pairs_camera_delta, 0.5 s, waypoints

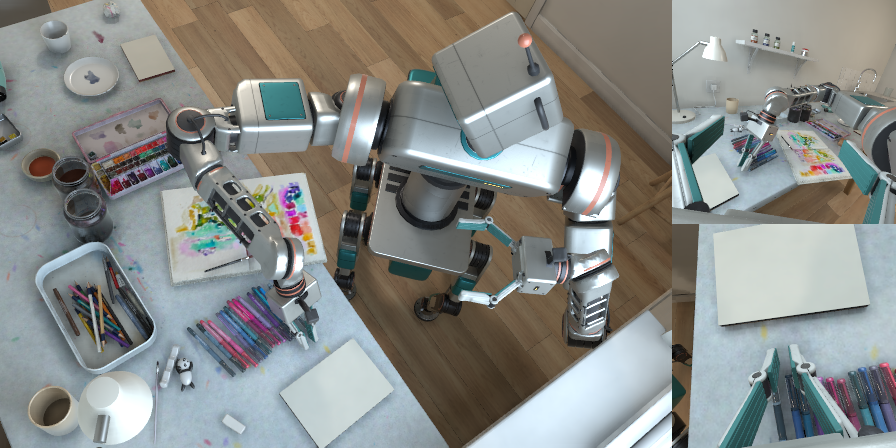R -64 257 1342, 16 72 67, -73 55 -42, 15. L 238 66 1154, -100 -10 -2, 8 -86 51, 144. Camera 1318, 13 -49 -86

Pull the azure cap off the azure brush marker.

R: position x=-25 y=-23 z=+15 rotation rx=-0.2 ry=+0.1 rz=+0.0 | L: position x=+0 y=-1 z=+0 rotation rx=+0.0 ry=+0.0 rz=+0.1
